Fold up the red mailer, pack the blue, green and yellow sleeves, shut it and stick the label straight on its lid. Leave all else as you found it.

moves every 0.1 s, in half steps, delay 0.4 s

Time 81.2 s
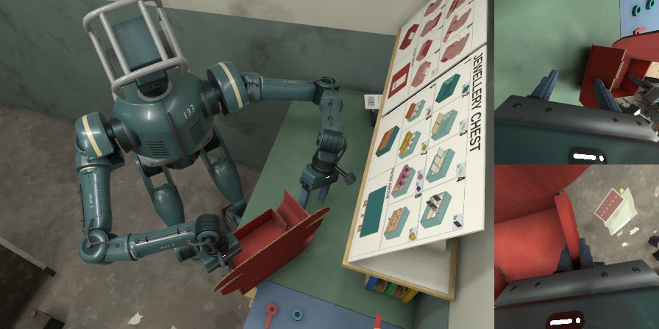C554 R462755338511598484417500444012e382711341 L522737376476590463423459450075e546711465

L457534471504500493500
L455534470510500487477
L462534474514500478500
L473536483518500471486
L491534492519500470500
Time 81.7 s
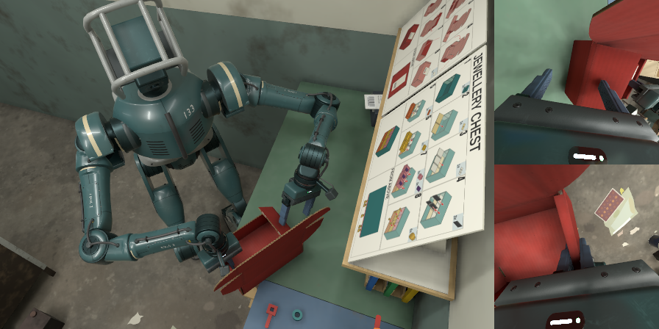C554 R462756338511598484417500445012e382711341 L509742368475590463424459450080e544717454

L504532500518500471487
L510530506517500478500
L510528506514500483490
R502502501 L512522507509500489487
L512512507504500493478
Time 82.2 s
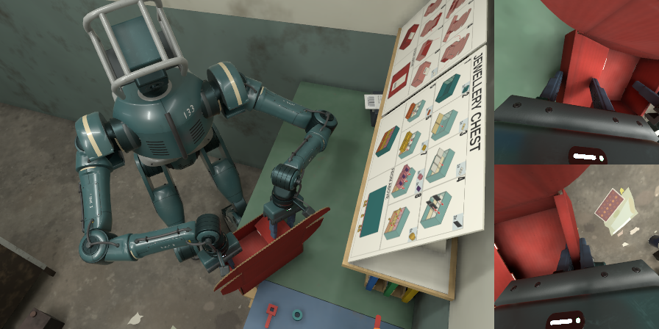C554 R462756338511598484417500445012e382711341 L502751363497597477417485446049e539719438

L514506508
L514504508501502498490
L511502509502502497490
L508498507505500496490
L506494506505500496490
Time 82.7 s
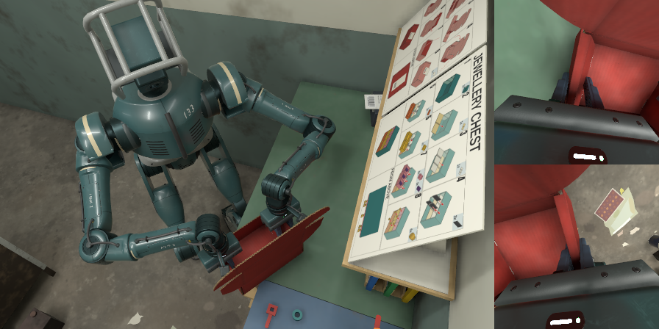C554 R462756338511598484417500445012e382711342 L505754365509598485416499445026e538718436

L505492503502502497490
hold
L503498502502502497490
L502500501501500498492
L500498500500500500494
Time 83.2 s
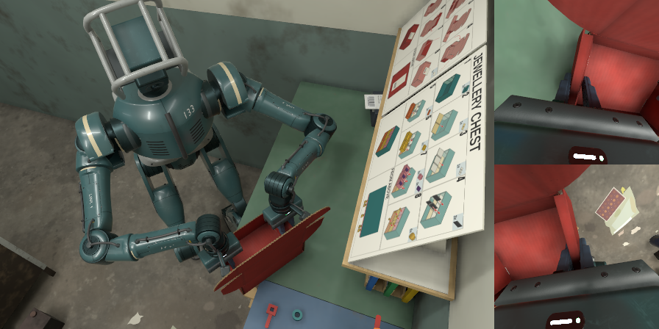C554 R462756338511598485417501445012e382711342 L506753366508599485417499445021e539718436

L500498500500502500494
L500498500500502500494
L500500500
hold
hold
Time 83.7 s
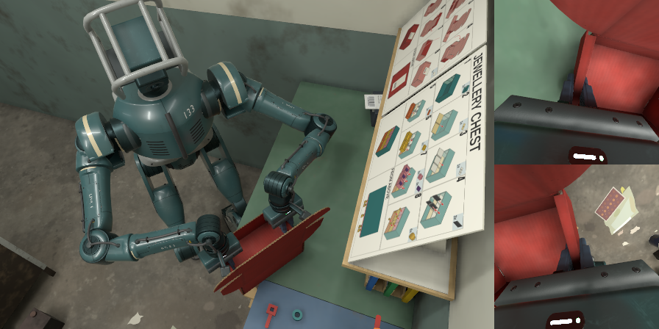C554 R462756338510598485417501444012e382711342 L507753366510599486416501445012e538717436

L500510500
L500520500
L500528500
L500534500502500501500
L500536500
hold
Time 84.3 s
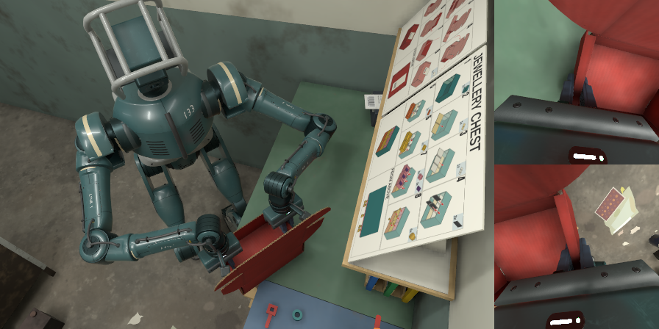C554 R462756338511598484417500445012e382711342 L507754366510598485416500445012e539718437

L500536500
hold
hold
L500518500
L500504500502500501512
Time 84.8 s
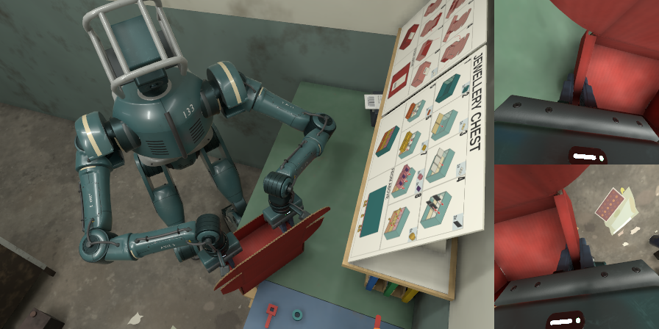C554 R462756338511598485417500445012e382711342 L507754366511598485416500445012e538718437

L500500500
hold
L500498500
L500492500499500502504
L502454501500498504500e512466500
L507420504498494508508e518444501
L518428508495482522500e520464525
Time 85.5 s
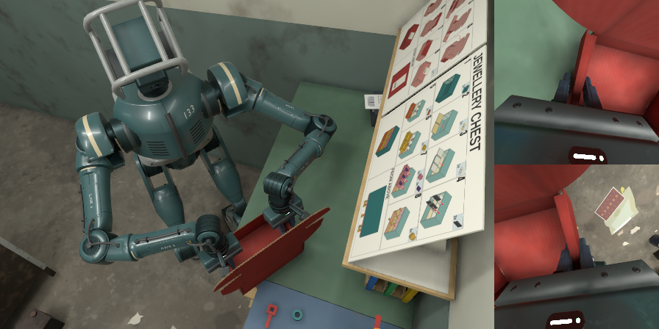C554 R462756338510598485417500445012e382711342 L507754366510598486416501445024e538718436

L527458513490472538500e521490553
L533480514489466544500
L533490514487466543500
L533496514487466543500
L535496515489466544500
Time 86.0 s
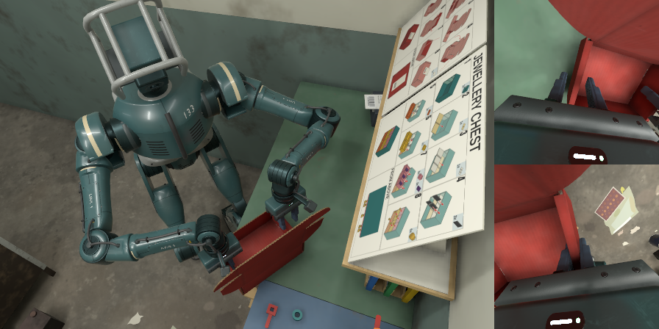C554 R462756338510598485417501445012e382711342 L509740367499598483423488438036e543711442

L533496514489466544500
L533496514488466542500
L533496514488466542500
L536496513489466544500
L538496510489466544500
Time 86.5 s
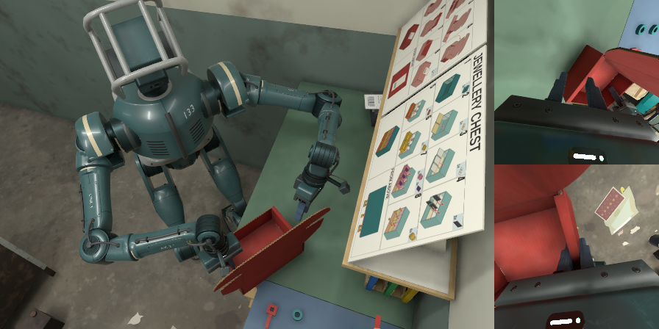C554 R462756338510598485417500445012e382711342 L519738371467588466459455421036e546712463

L539496508490466543500
L543498506492466543500
L546500503493464544500
L548500500493466544500
L555500496493466544500e496492519
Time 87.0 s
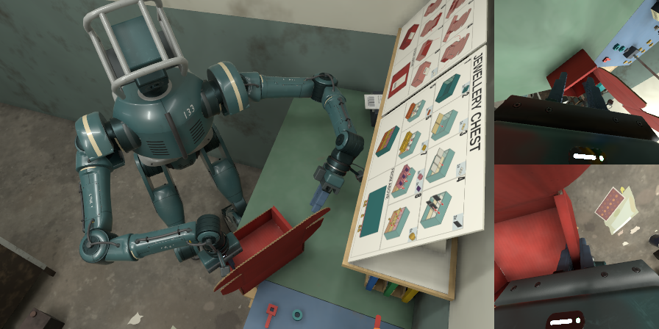C554 R462756338510598485417500445012e382711342 L529736375450566444508439421036e545709481

L560502490498466545500
L569506483500466546500
L574508475501468547500
L581510470506470547500e492564461
L586512465508470548500e492564449
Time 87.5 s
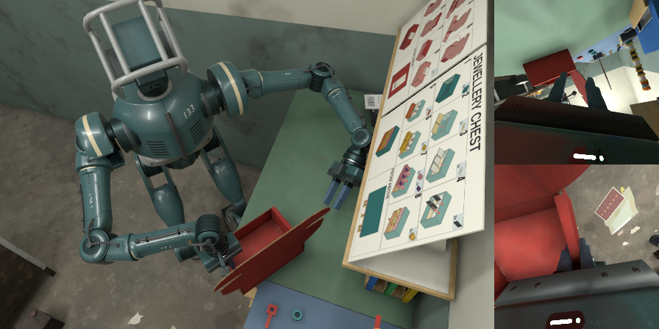C554 R462756338510598485417500445012e382711342 L542736375450541424557449435036e544707487

L586518461507470545500
L573522443506476535500
L552530431504484525500
L526520450502490513500
hold
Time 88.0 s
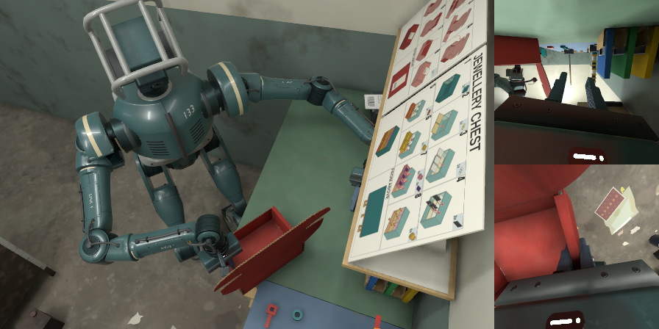C554 R462756338510598485417500445012e382711341 L564739368461524411589485457036e542721476

L501500498
hold
L497502496500500500497
L492508482
L486516464500502500497
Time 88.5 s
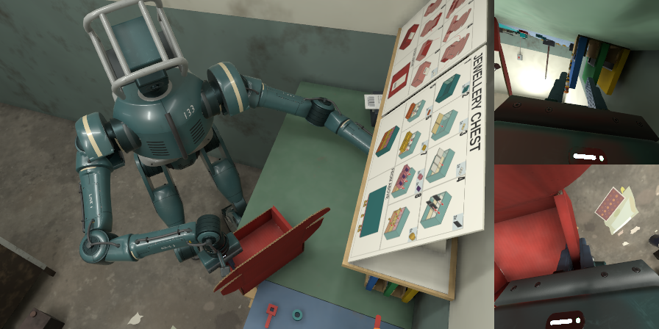C554 R462756338510598485417500445012e382711342 L574744357467521408594500467036e541725463

L483518456
L481516455500500500497
L484514459
L488512464500500500497
L494504478
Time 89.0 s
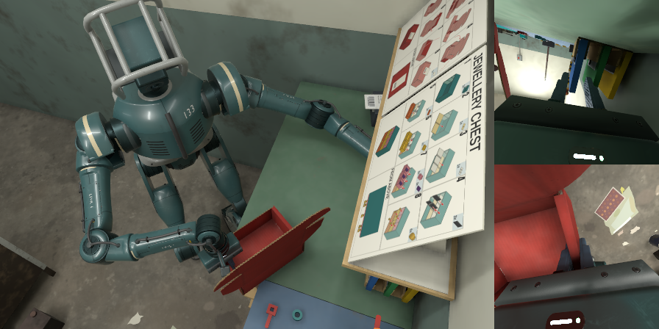C554 R462756338510598485417500445012e382711341 L571746351466521408594500466030e540727457

L498502492501500498497
hold
L500500500500500500497
hold
L500500500500500500497
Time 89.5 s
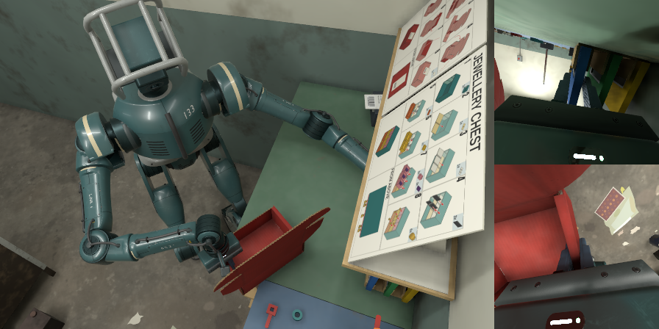C554 R462756338510598485417500445012e382711341 L568749343466521408594500466021e539728450

hold
L500500500500500500497
hold
hold
hold
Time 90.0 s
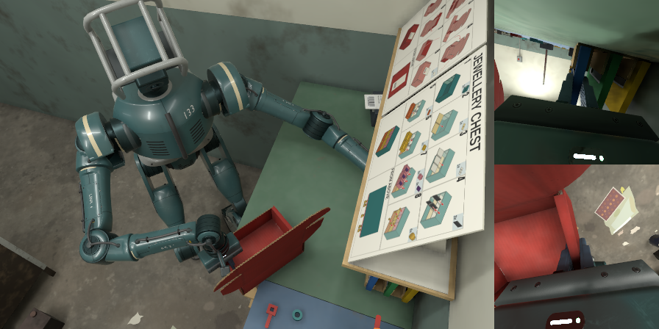C554 R462756338510598485417500445012e382711341 L568749343467521408594500466015e539728450

hold
L502498501
L502490501
L503462504
L502434508
L499428527498504495500
L492440546499508490500
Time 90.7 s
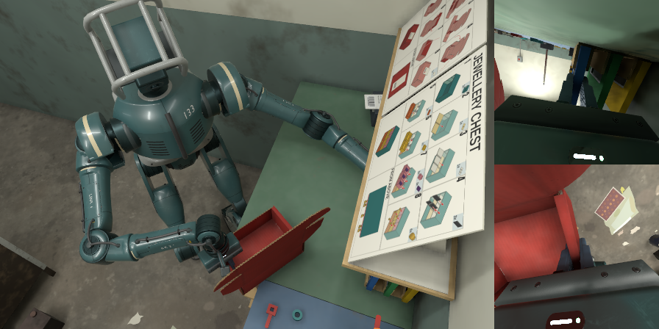C554 R462756338510598485417500445012e382711342 L568748343466521408594500465014e539727451

L486464570497514485500e516474571
L481480588494520478500
L475490594491522472500
L471492589487524465500
L467494575480526461500
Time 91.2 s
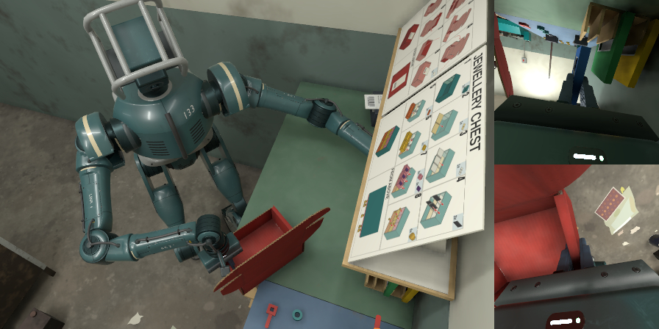C554 R462756338510598485417500445012e382711342 L567732353463522410591493460014e543721463

L466498561474526460500e490502547
L468500549472524459500e485518535
L469500542472524459500e482532524
L469500535471522461500e482534520
L469502531469522462500e485524519
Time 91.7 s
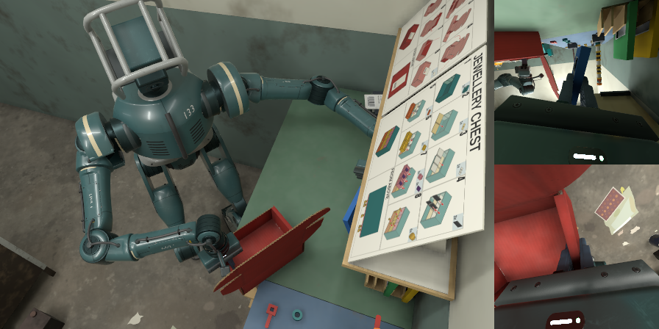C554 R462756338510598485417500445012e382711342 L559730375451524416573459446014e543717482

L470502529469522462500e487516516
L469500526469522462500
L468500524470520460500
L470502525470520460500
L469502526470522463500
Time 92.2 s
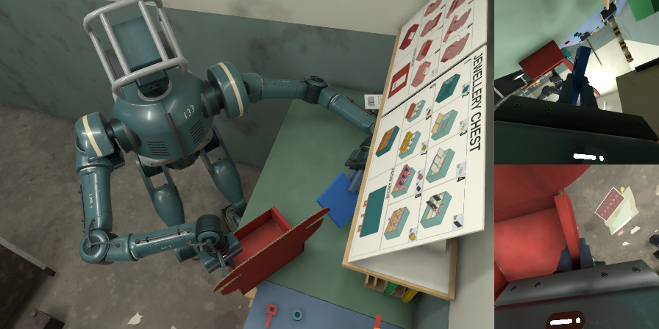C554 R462756338510598485417500445012e382711342 L551730384442521421539422451014e538723488

L470500525470522463500
L468500524469522462500
L471502523472520464500
L483502514482512479500
hold
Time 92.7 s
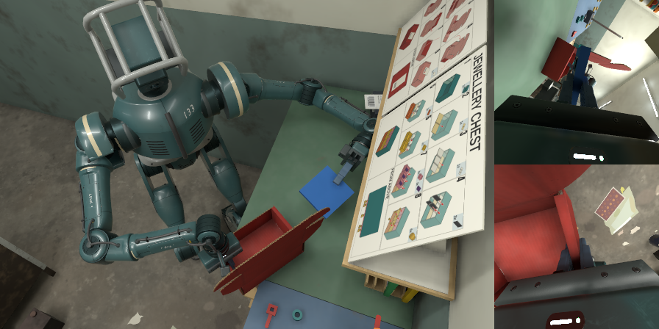C554 R462756338510598485417500445012e382711342 L542730391435522427498404472014e535728491

hold
hold
hold
L463496472507500492500e508488502
L426494445512498484500e515478497
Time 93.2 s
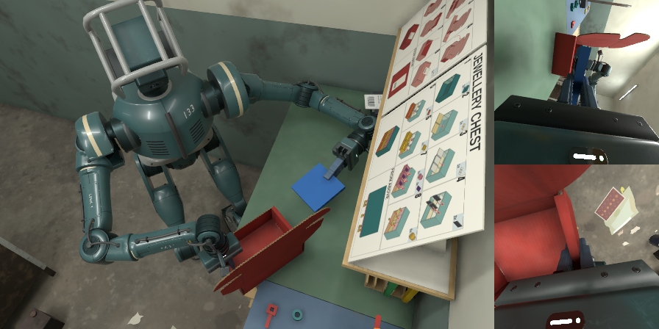C554 R462756338510598485417500445012e382711342 L538730394432524431479403487014e533731492

L411494434512498479500e521472487
L413494435511498481500
L413494435512498482500
L413494435512496482500
L413500435512496482500
L414508436511498481500
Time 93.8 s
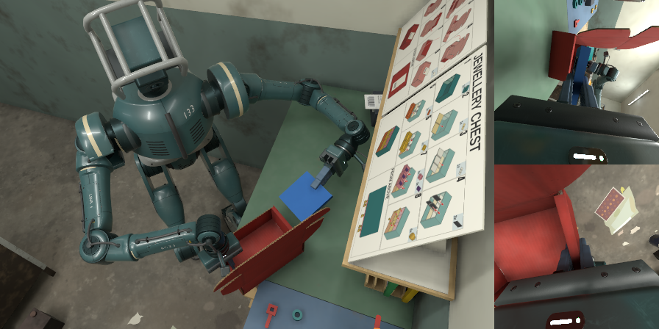C554 R462756338510598485417500445012e382711342 L523729383436536432468407480014e537726489

L417522435511498481500
L421536435512498484500
L425548437511498485500
L431556443510500487500
L447554459506500490500
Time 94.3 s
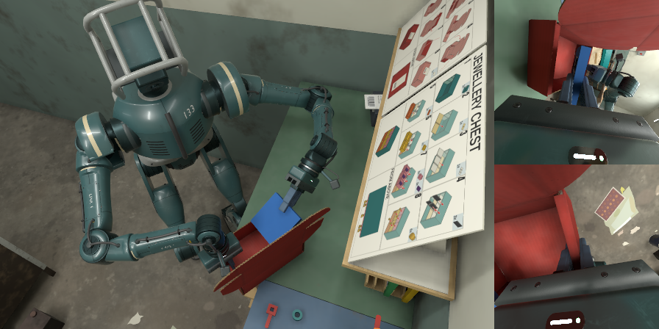C554 R462756338510598485417500445012e382711342 L500730366445554436453417470014e541726468

L470548476504498493506
L494542494508500486500
L511538509515500477517
L516540512519500470500
L514544508522500469529
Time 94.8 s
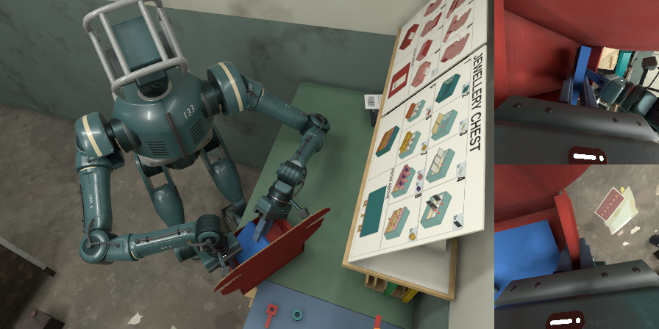C554 R462756338511598485417501445012e382711342 L482743352453565441444426463014e535734449

L505544503523500467500
L498536499519500470507
L503514506512500482500
L510494515506500494500
L509492512501500498500
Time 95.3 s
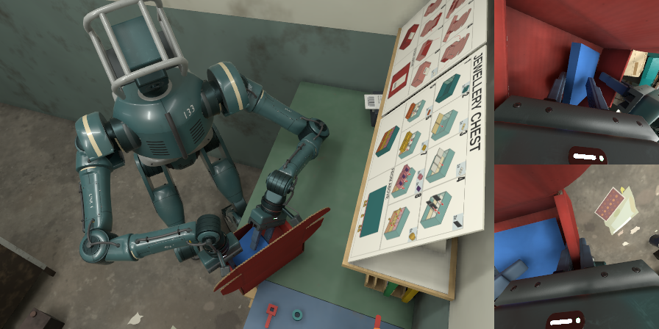C554 R462756338510598485417500445012e382711342 L484754353471583453428448453047e534731441

hold
hold
hold
hold
hold
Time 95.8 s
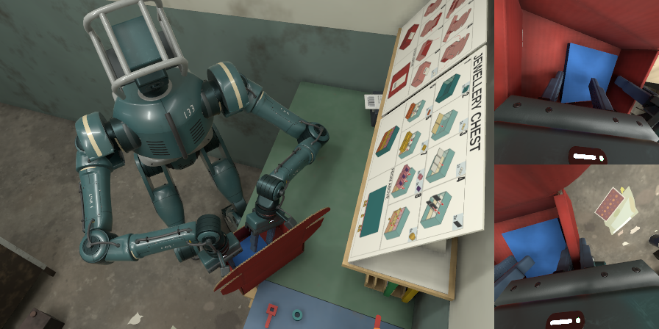C554 R462756338510598485417500445012e382711342 L485756355481590460423461450050e534730438

L509474508500500500486
L519446515
L519420515499500502500
L518408512497500505500
L537424528489500515500
L561452546483500527500
L575474558478500536500
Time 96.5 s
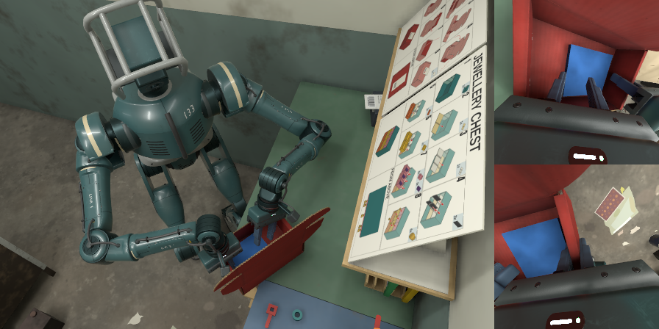C554 R462756338510598485417500445012e382711342 L488746358481589459423460450036e536725439

L579484560476500539500
L573488557475502536500
L568488554476502535500e500444631
L560490548481500530500e496436601
L550492537484500525500e493444570
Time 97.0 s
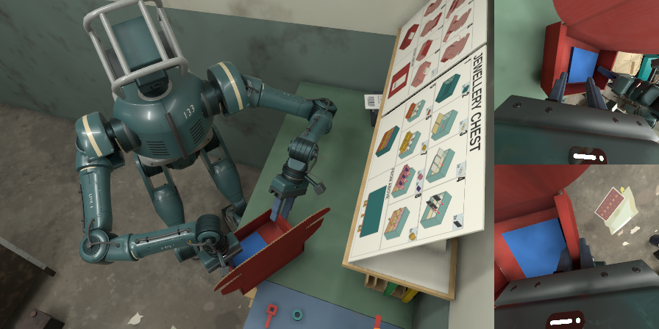C554 R462756338510598485417500445012e382711342 L504733370460574446437435458036e543720467

L544494532487500523500e492458546
L542494531487500523500e488488537
L555494533491494532500e482530529
L571494533495488545500e478556520
L574494523504482550500e480564503
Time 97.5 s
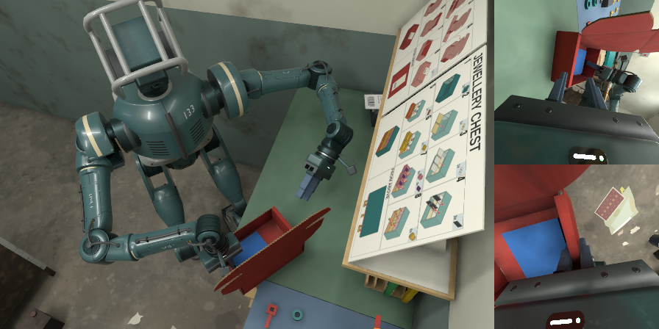C554 R462756338510598485417500445012e382711342 L521730382443550435457414471036e542706492

L564496508514480549500e486558488
L553500495521480548500e494544478
L549502486525480546500e498530476
L543502480528478543500
L540502477531478543500e508498482
